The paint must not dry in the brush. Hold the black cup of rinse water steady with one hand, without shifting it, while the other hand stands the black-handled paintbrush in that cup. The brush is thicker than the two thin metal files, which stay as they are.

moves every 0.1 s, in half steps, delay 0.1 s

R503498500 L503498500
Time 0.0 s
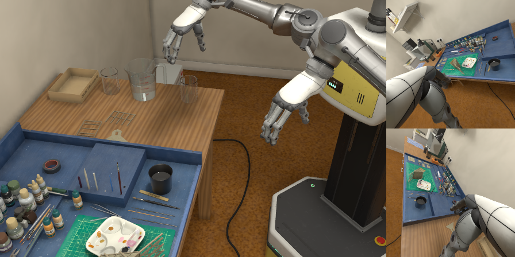C539 R490663544500600500416500445104t509490633i525612635m507613635r489613631e512648637 L551664450500600500584500555104t509510633i525388635m506387635r489387631e628639403

Re505486504
Re513468510
Re519458515
Re520456513
Re520458513
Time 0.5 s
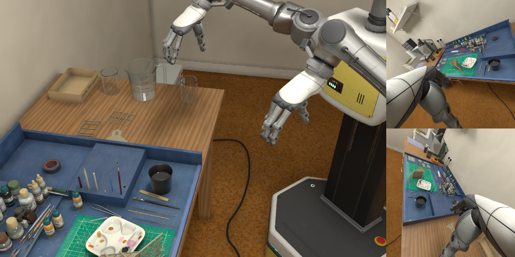C539 R490664544500600500416500445104t509490633i525612635m507613635r489613631e515643639 L551664450500600500584500555104t509510633i525388635m506387635r489387631e628639403

Re518462509
Re517466508
Re512474504
hold
hold
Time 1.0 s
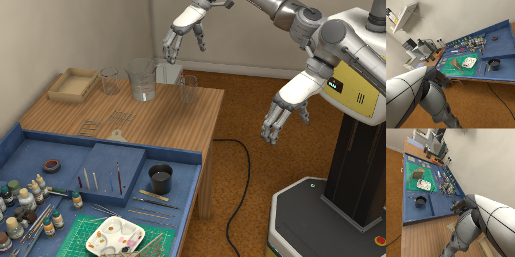C539 R490663544500600500416500445104t509490633i525612635m507613635r489613631e520633642 L551664450500600500584500555104t509510633i525388635m506387635r489387631e628639403

hold
Li499500500m500502500
Li497500500m499521498r500511501
Li494500500m499547484r499545493
Li493500500m500559458r499563468
Lm501542454r500554443
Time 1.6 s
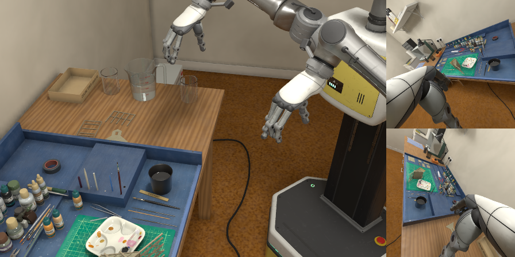C539 R490664544500600500416500445104t509490633i525612635m507613635r489613631e520632643 L551664450500600500584500555089t509510633i520388635m505423627r488417630e628639403

Li497500500m501518466r501525449
Lr501505473
Lm500501493r501500492
Lt501498501i500503501m500500495
R501500496498500499500t501503501i500496501m500496500r500496500 L496502502502498501500t501494501i500507501
